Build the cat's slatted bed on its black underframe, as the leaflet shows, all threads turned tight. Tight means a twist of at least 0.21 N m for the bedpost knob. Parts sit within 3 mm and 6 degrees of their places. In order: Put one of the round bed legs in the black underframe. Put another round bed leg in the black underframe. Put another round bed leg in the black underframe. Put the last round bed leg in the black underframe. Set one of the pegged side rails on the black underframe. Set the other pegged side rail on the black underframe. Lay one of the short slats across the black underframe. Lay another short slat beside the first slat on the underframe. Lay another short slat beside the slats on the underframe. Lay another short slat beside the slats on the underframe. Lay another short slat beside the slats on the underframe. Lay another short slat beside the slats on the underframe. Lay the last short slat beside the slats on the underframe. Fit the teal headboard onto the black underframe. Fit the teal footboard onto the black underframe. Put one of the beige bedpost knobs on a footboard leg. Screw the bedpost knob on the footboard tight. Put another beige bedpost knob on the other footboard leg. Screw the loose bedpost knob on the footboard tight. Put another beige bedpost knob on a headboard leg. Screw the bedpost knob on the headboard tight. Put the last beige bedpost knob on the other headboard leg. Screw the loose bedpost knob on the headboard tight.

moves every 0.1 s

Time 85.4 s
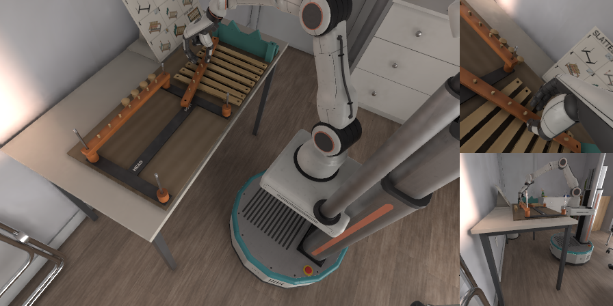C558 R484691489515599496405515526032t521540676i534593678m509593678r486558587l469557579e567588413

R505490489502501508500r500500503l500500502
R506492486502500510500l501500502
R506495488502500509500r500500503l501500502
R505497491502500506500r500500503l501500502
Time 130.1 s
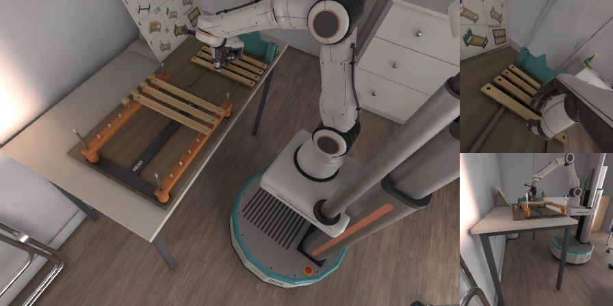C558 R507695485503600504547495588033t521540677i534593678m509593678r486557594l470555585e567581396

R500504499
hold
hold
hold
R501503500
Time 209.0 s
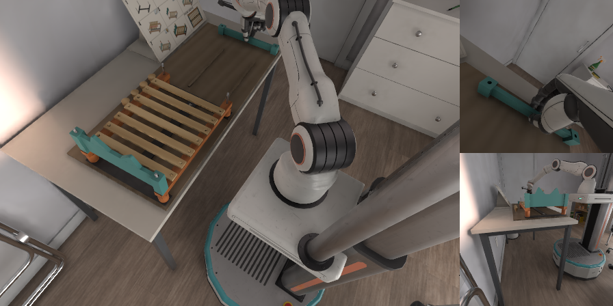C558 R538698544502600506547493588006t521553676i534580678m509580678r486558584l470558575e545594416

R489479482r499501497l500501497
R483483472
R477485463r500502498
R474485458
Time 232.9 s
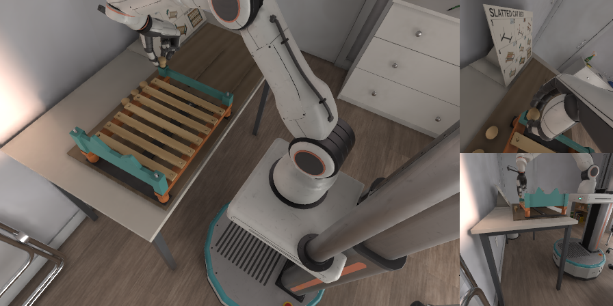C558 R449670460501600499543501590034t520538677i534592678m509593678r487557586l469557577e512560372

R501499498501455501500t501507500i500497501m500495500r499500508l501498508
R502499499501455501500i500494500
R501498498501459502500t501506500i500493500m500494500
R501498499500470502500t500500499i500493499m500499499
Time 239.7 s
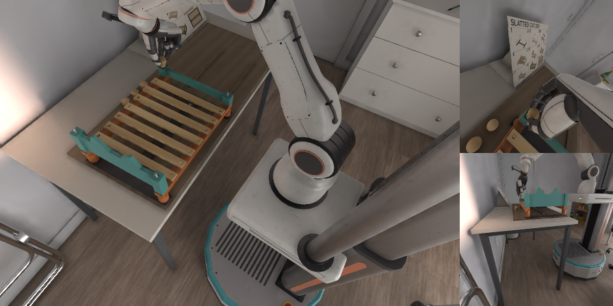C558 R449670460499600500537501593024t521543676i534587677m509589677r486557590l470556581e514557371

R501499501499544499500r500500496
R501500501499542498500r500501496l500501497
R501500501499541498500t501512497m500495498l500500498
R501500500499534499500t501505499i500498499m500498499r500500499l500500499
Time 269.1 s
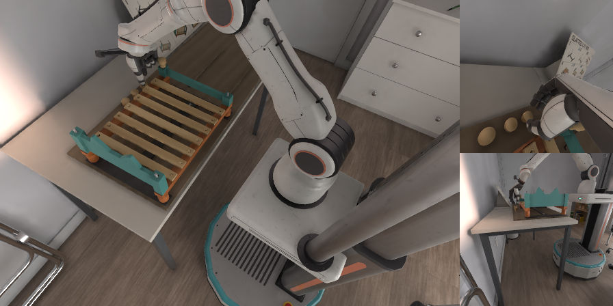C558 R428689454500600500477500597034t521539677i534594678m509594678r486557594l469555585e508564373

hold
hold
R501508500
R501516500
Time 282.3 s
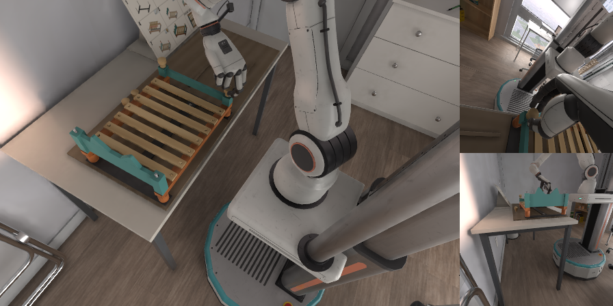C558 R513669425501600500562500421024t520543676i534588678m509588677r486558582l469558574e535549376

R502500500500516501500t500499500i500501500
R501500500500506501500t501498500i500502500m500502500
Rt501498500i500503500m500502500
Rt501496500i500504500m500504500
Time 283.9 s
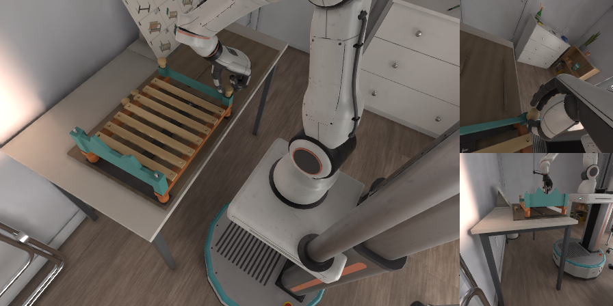C558 R513670426500600499586501551034t521539677i534594678m509594678r486556593l469555585e543537351

R500499498501449500500r500501501
R501499498501455500500t500505500i500496500m500496500
R501499498501465500500t500499499i500496500m500496500
Ri500496500m500496500
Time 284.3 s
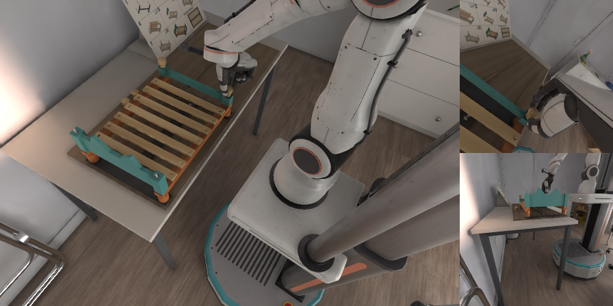C558 R513670425501600499537501593027t522541677i534589678m509589678r486557594l469555585e557534339

R501499500501506501500t500503499i499500500m500500499
R500500501501527501500t500509499i499498499m500498499r500500498l501501498
R500500501500542500500t501514497i499496498m500496498r500500496l501501496
R500500501500550500500t502515497i499494498m500495498r500500496
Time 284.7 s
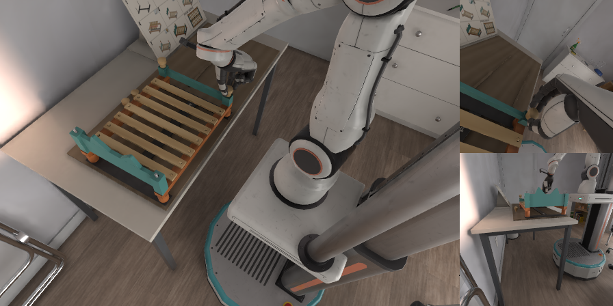C558 R513669425500600500563500577025t520542676i533588677m509588677r486557592l470556583e551535344

R500500501499553500500r500500496l501501496
R500500501499552500500r500500496l501501496
R501501501499553500500t504514497r500501496
R502500501499553500500r500501496l500501497
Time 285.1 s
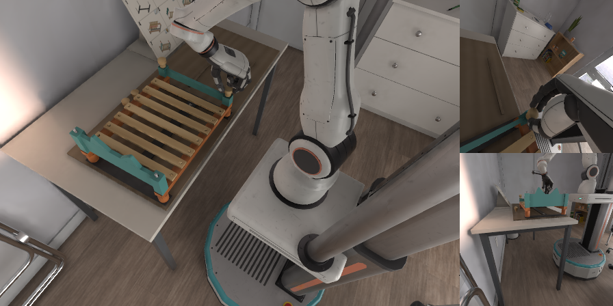C558 R513669425500600501599500510024t520543676i533588677m509588677r486557586l470557578e537541359

R502500501499553500500r500501496l500501497
R502501501499552500500
R502501501499552501500m499495498r499501496l500501497
R503500501499546501500t502507498i500498499m500497499r500500499l500500499
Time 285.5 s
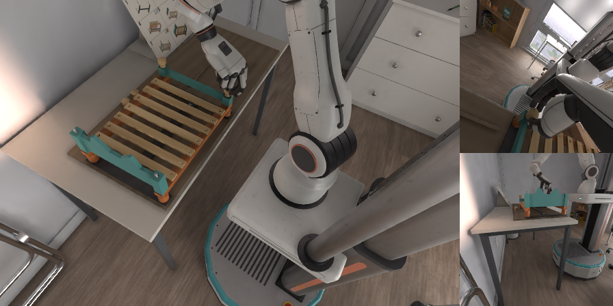C558 R513669425501600501578500437024t520543677i533588677m509588677r486558582l470558574e534548372

R503500500499536501500t500499500i500499500m501500500r500500502l500500501
Rt500499500i500501500m501501500
R502500500500494501500t500499500i500502500m500502500
R501500500500473501500t501498500i500503500m500502500
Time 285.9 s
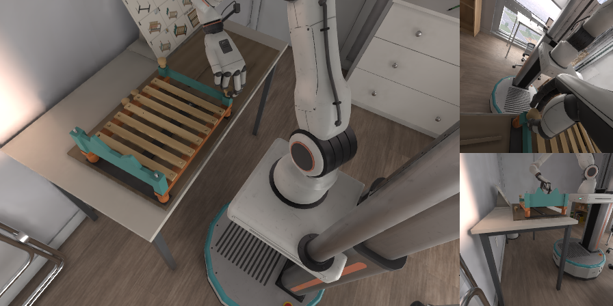C558 R513670426500600500559500419028t519541677i534589677m510590677r486558584l469558575e535549376

R500499500500459500500t501498500i500503500m500502500
R500499499501450500500t500498500m500502500
R500499499501448500500t500498500r500499502l500499502
R500499499501448499500t501499500i500501500m500502500r500499506l500500503
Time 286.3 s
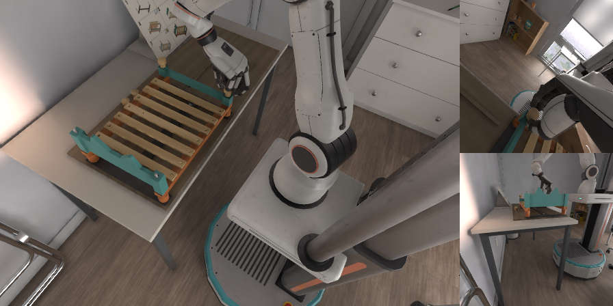C558 R513670426499600499597501475033t520539677i534592677m509593677r486558584l469558576e535544366

R499499500501448499500t501500500i500501501r500499506l500500504
R500499499501449499500i500501501r500500506l500500502
R500498499501448500500i500501500l500500502
R500498499501448500500t500506500i500495500m499496501r500500503l501498505
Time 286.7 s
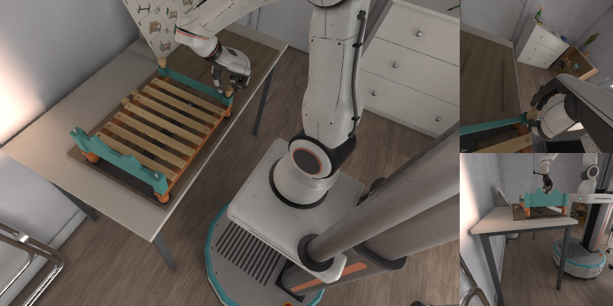C558 R513670426500600499586501551034t521539677i534593678m510594677r486557592l469558580e543537351

R501499499501449500500
R501499498501454500500t500502500i500495500m500495500
R501499498501465501500t500500499i500494500m500494500
R500499499501483501500i500497500m500494500
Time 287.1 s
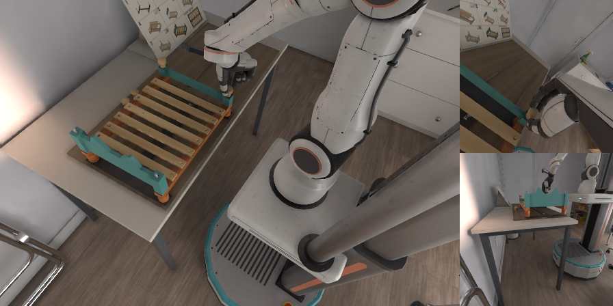C558 R513670425501600499536501593027t521541677i534589679m509589678r486557594l470556584e557534339

R500499500501507501500t500505499i499498499m500499499
R500500500501528501500t501511498i499496498m500498498r500501497l500500498
R500500500500543500500t502515497i499494498m500496497r500500496l501500496
R500500501500551500500t503515497i499493498m500494498r500500496l501501496
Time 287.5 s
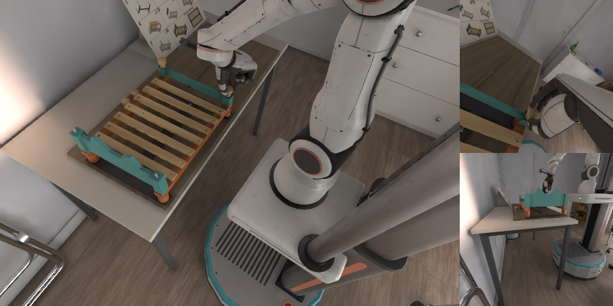C558 R513670425500600500564500577024t520542676i534588678m509588678r486557591l470556582e551535344

R500500501499553500500r499500496l501501496
R500500501499552500500r499500496l501501497
R501501501499552500500i499493498r500501496l500501497
R501500501499553500500r500501496l500501497
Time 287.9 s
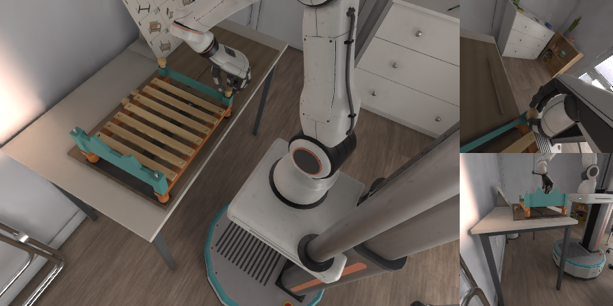C558 R513669425500600501599500510024t520543677i534587678m509587678r486557586l470557578e537541359

R501500501499553500500
R502501501499552500500r500501496l500501497
R502501501499553501500
R502500501499546501500t502507498i499496499m500497499r500500499l500500499
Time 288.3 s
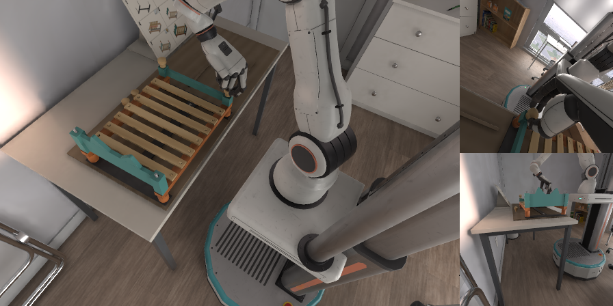C558 R513670425501600500578500437024t520543677i534587678m509587678r486559582l469559574e534548372

R503500501499537501500t501500500i500501500m500499500r500499502l500499502
R502501500500518501500t500499500m500501500
R502500500500495501500t501499500i500502500m500502500
R501500500500473500500t500498500i500502500m500502500
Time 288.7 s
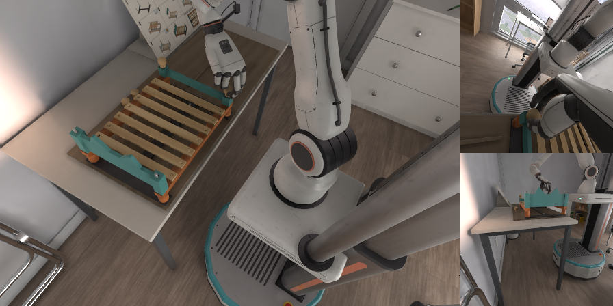C558 R513670426500600500559500419028t520541677i534589678m509589678r486557584l469558576e535549376

R500499500500458500500t500498500i500503500m500502500
R500499499501450500500t501497500i500505500m500505500r500499503l501500502
R500499499501448500500t501499500l500500504
R500499499501448499500m500502500
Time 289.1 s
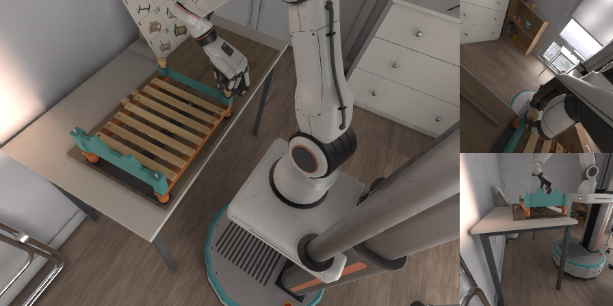C558 R513670426499600499597500475035t521538677i534594678m509594678r486557586l469558578e534544366

R500499500501448499500r500500503
R500498499501448500500l500500502
R500498499501448500500r500500503l500500502
R500499499501448500500t500506500i500494500m500494500r499501505l501498504
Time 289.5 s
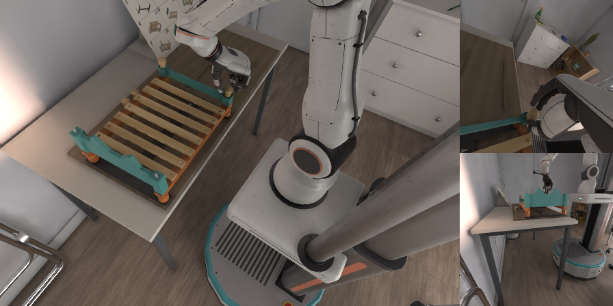C558 R513670426500600499586501551035t521538677i534594678m509594678r486557589l469558581e543537351

R500499498501449500500
R500499498502455501500t500502500i499494500m500494500
R501499498502464501500t500500499i499494500m500494500r500500501
R501499499501478501500t500503499i500499499m500498499
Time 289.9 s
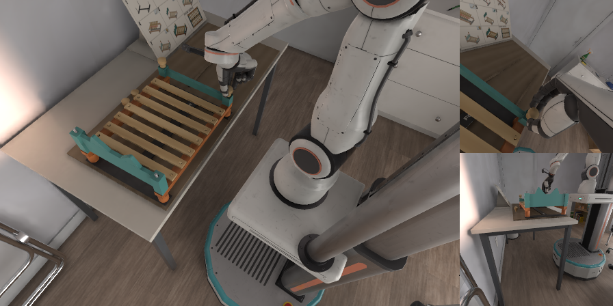C558 R513670425500600499536500593027t521541677i534589679m509588679r486557593l469556584e557534339

R500499499501491500500t501508498i500497498m500497498r500500499l501500499
Rt501513497i499494498m500496497r500500496l501501496
Rt501516496i498492498m499493497
Rt501514497r500500496l501501496
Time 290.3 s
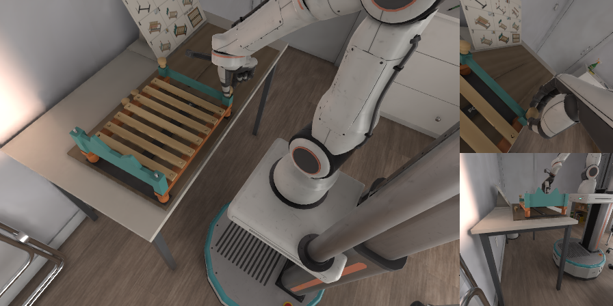C558 R513670425501600500528500596024t521543676i534589678m509588678r486557590l470557581e558534338

R500499501500506501500r500500496l501501497
R500499501500516501500i499492498r500501496l501501497
R500499501499529500500r500501496l500501497
R500499501499542500500
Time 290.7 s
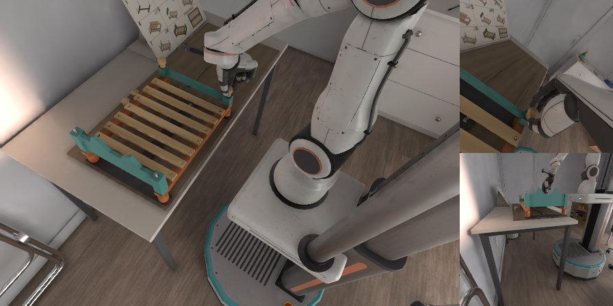C558 R513670425500600500550500587024t520543677i534588678m508587678r486558585l470558577e554534342

R500500501499550500500r500501496l500501497
R500500501499552500500
R501500501499552499500t503515496r500501497l500501497
R501500501499552500500r499502498
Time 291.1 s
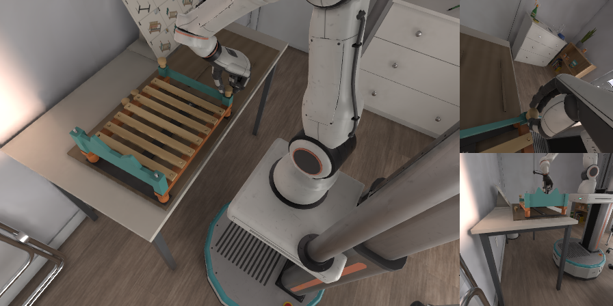C558 R513670425500600501596500529023t520543677i534587678m508587678r486559582l469559574e540539355

R501500501499552500500
R502500501499552500500
R502500501499552500500t504515496r500502499
R502500501499553501500
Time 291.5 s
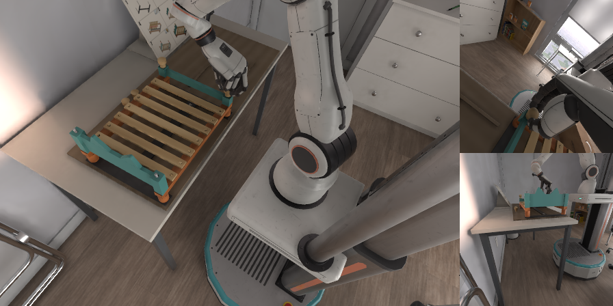C558 R513670425501600501588500453023t520543677i534588678m508587678r486560580l469560573e533546370

R503500501499547501500t502507498i499497499m500497499r500500499
R503499500499536501500t500499500i500499500m500499500r500499500
Ri500501500m500501500
R502499500500494501500t501499500i500502500m500502500
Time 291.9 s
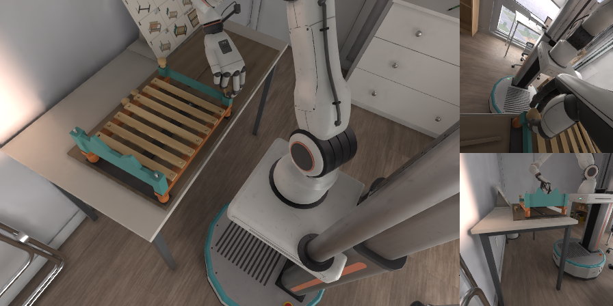C558 R513670425501600500554499416026t519541677i534588678m508588678r486560580l469560573e536549377

R501500500500473501500t501499500i500503500m500502500
R500500499500458500500t500498500i500503500m500502500
R500499499501451500500t501496500i500505500m500505500r500500504l501498504
R500498499501448500500t501498500r500498505l500499505
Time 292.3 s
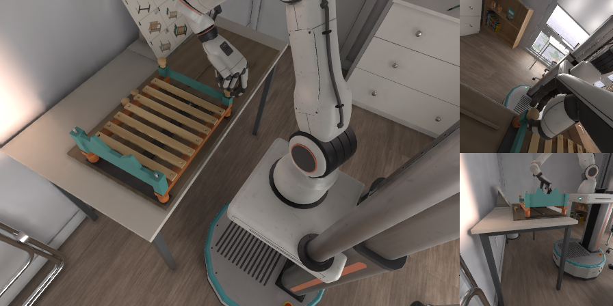C558 R513670426499600499590500456032t520539677i534592678m508592678r486560581l469559574e534546369

R500499499501448499500t501500500i500502500r500496506l501497508
R500499499501447499500t501501500r500498508
R500499499501448500500t501501500m501500500l500500504
R500498499501449500500r500501505l500500502
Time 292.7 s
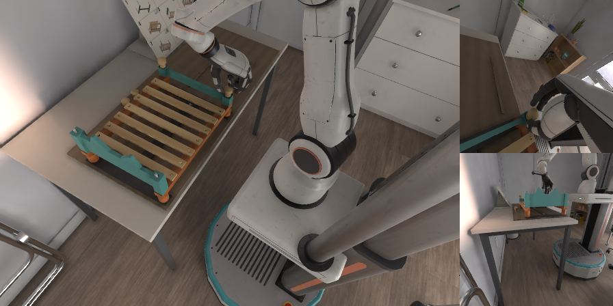C558 R513670426500600499594501533035t521538677i534594678m508595678r486557590l469556582e540539355

R500499499501449500500t500506500i500494500m500494500r500500503l501499503
R500499499501448500500
R501499498502454500500t500505500i500494500m500494500r500500501
R502499498502465500500t500500499i500494500m500494500
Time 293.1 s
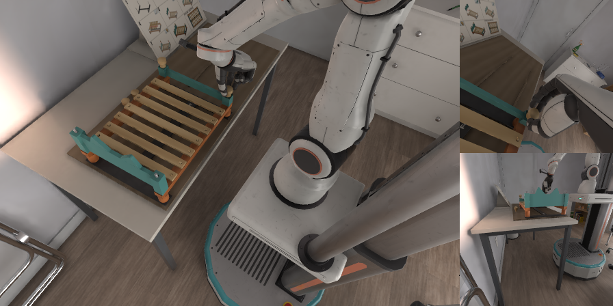C558 R513670425501600499547500588026t521541677i534589678m509589679r486557593l470555584e554534342

R501499499501483501500t500503499i500498499m500498499
R500499499500507501500t500508498i499496498m500497498r500500499l500500499
R500500500500528501500t501514497i499494498m500496497r500500496l501500496
R500500501500543500500t502516496i498492498m500494497
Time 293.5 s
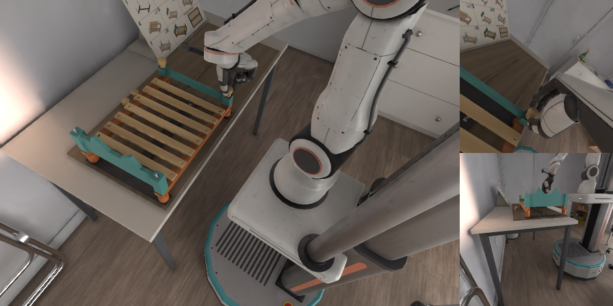C558 R513670425500600500550500587024t521543677i534588678m509588678r486557592l470555583e554534342

R500500501500550500500r500500496l501501496
R500500501499552500500r500500496l501501496
R501500501499553500500r500500496
R501500501499553500500r500501496l500501497
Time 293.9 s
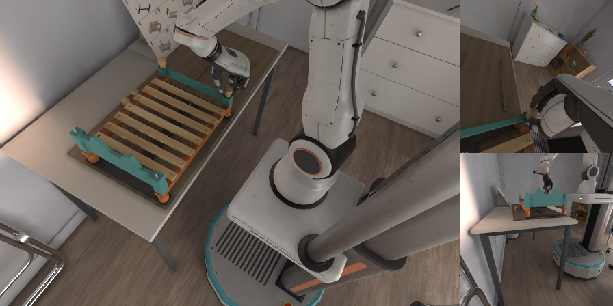C558 R513670425500600501596500528024t520543677i534587678m509587677r486557587l471556578e540539355

R501500501499552500500r499501496l500501497
R502500501499552500500
R502500501499553501500t504515496r499501496l500501497
R502500501499552501500
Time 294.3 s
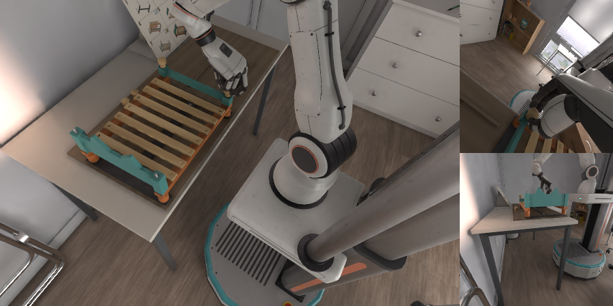C558 R513670425501600501588500452023t520543676i534587678m509587677r486558582l470558574e533546370

R503500500499546501500t502507498i499496499m500497499r500500499l500500499
R503500500499536501500t499500500i500499500m500499500r500499502l500499502
Rt500499500i500501500m500501500
R502500500500494501500t501499500i500502500m500502500
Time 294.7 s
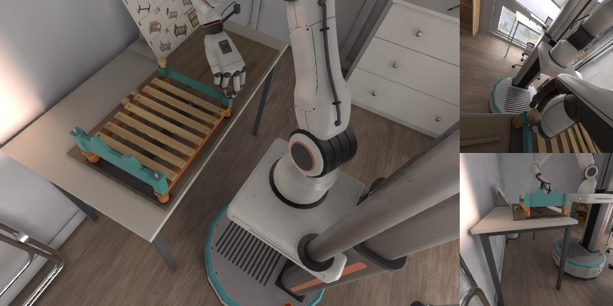C558 R513670425501600500554499416026t519541677i534588678m509588678r486557583l469557575e536549377

R501500500500473501500t501499500i500503500m500502500l501500500
R500499500500458500500t501498500i500503500m500503500
R500499499501450500500t500497500i500504500m500504500
R500499499501448500500
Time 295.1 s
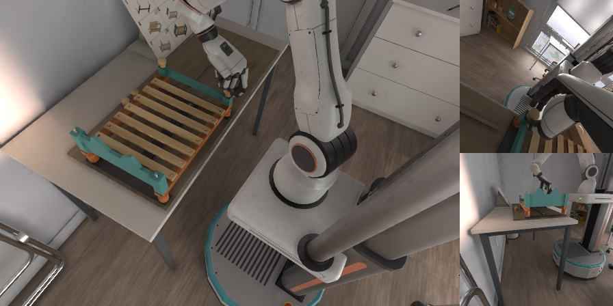C558 R513670426499600500590500457032t520539677i534591678m509592678r486557583l469557575e534546369

R500498499501449499500t501500500i500503500r500500504l500499502
R500498500501449499500m500501500r500500506l500500504
R500499499501447499500r500499505l500499504
R500499499501448500500r500500503
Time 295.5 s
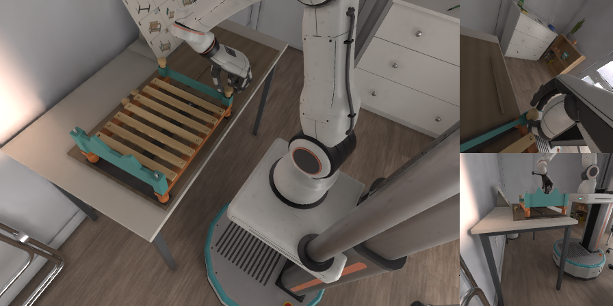C558 R513670426500600499594500533035t521538677i534594678m509594678r486557588l469557579e540539355

R500499499501449500500t501506500i500494500m500495500r500501505l501499506
R501499499501448500500r500501505
R500499498501454500500t500501500i500494500m500495500
R501499498501465501500i500494500m500495500
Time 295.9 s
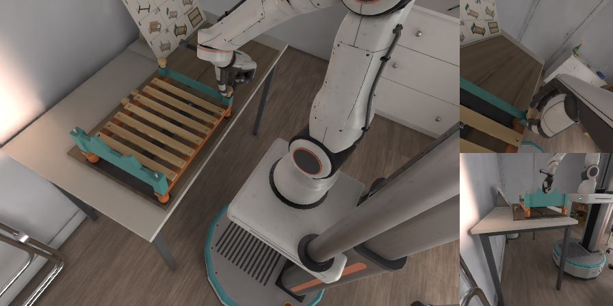C558 R513670425501600499547501588027t522541677i534589678m509589678r486557594l470556584e554534342

R501499499501484501500i500499500m500495500
R501499499501507501500t500506499i499497499m500498499r500500499l500500499
R500500500501527501500t501512498i499494498m500497498r500500496l500500496
R500500500500542500500t502516496i499492497m500495497l501501496
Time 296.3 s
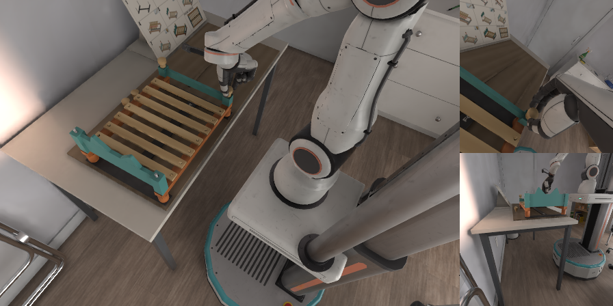C558 R513670425500600500549500587025t520542677i534588679m509588678r486557592l469556583e554534341

R500500501499551500500r500500496l501501496
R500500501499553500500t502516496i498492497m500493497r500500496l501501496
R500500501499553500500t503515496i498492498r500500496
R501500501499552500500r500501496l500501497
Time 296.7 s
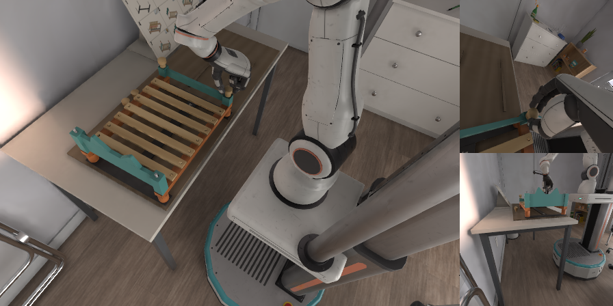C558 R513670425500600500596500529023t520543677i534587678m509587677r486557587l470557578e540539355

R501500501499552500500m499494498r500501496l500501497
R502500501499552500500
R502500501499553500500r500501496l500501497
R502500501499553501500
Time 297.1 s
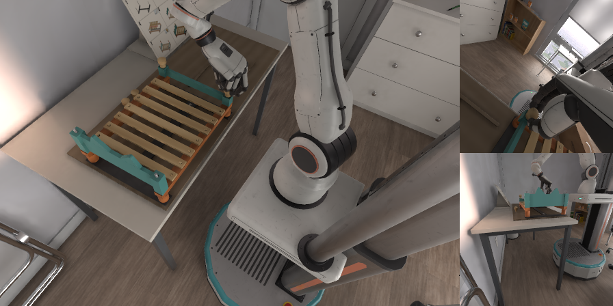C558 R513670425501600500589500454023t520542677i534587678m508587677r486558583l469558574e533546370

R502500501499547501500t502508498i499496499m500497499r500500499l500500499
R503500500499536501500t501500500i501500500m501500500r500499502l500499502
R502500500500523501500t500499500i500501500m500501500
R502500500500511501500t501499500i500502500m500502500
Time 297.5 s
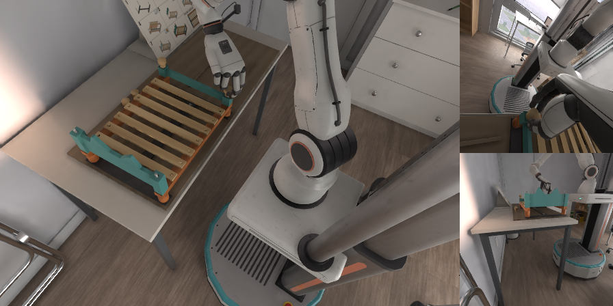C558 R513670425501600500552500414026t519541677i534588678m509588678r486558583l469558575e536550377

Rt501498500i499503500m500502500
R501499500t501498500i500503500m500502500
Rt500496500i500504500m500504500
R501499500500498500500t500499500m500503500
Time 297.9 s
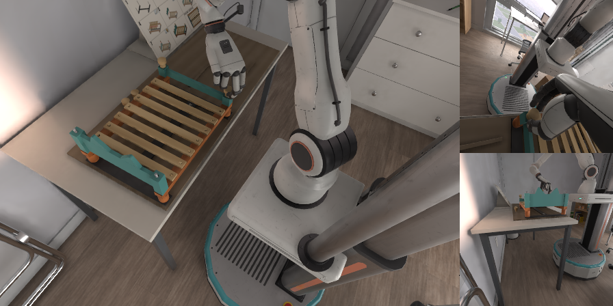C558 R513670426500600500550500413032t520538677i534591678m509591678r486558583l469558575e536550378

R501499499500489500500i500503500r500500503l501500502
R500500499501478500500t501501500m500501500r499500505
R500499499501464500500m500501500r499500505l500499502
R500499500501454500500t501501500r500501505l500499502
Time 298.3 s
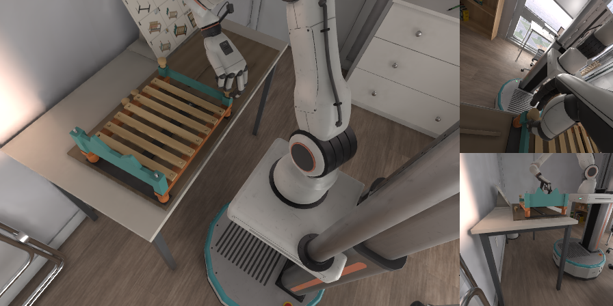C558 R513670426499600500574500433035t520538677i534594678m509593678r486557588l469557577e534548374

R500499499500449499500t501501500r500501504l500499502
R500499499501448499500r500500503l500500502
R500499499501448499500r500500503l500500502
R500499499501448499500r500499502l501500502
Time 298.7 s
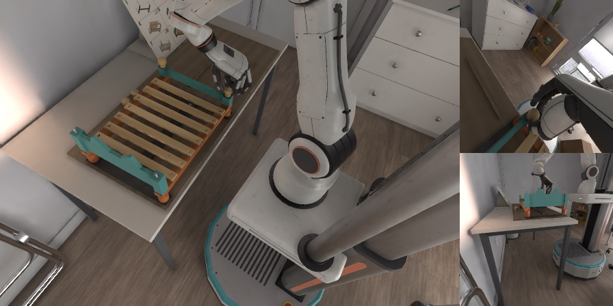C558 R513670426500600499600500505034t521539677i534594678m509594678r486558592l469557580e536542361

R500499499501449500500l501500502
R500498499501449500500t500503500i500496500m500497500l501499504
R500498498501449500500t500506500i500494500m500495500
R500499498501450500500t500502500i500494500m500495500
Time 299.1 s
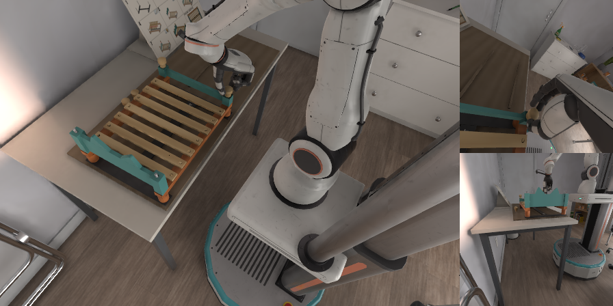C558 R513670426500600499568501573029t521541677i534591678m509591678r486557594l470556584e549535346

R501499498501459500500t500499500i500494500m500495500
R501499499501472501500i500498500m500495500
R500499499501495501500t500506499i499496499m500498499l500500499
R500500500501517501500t501512498i499494498m500497498r500500496l500501497
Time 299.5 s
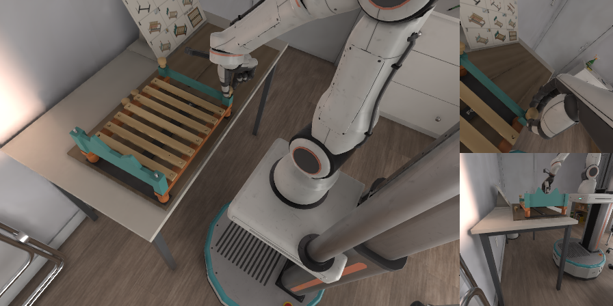C558 R513670425500600499535501594026t521541677i534589679m509588679r486557594l470555584e557534339

R500500501501536500500t501516496i498492497m500495497l501501496
R500500501500548500500t502514496m500494497r500500496l501501496
R500500501499552500500t503516496i499492498m500494498r500500496l501501497
R501500501499553500500r500500496l501501497
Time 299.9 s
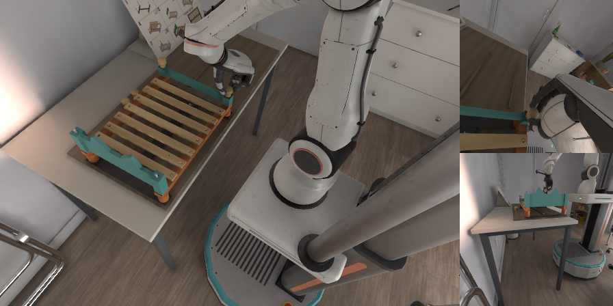C558 R513670425500600500583500556024t520543677i534587678m509587677r486557588l470557579e545537350

R501500501499553500500r500501496l500501497
R501500501499553500500r500501496l500501497
R501500501499552500500
R502500501499553501500t504516496r499501496l500501497
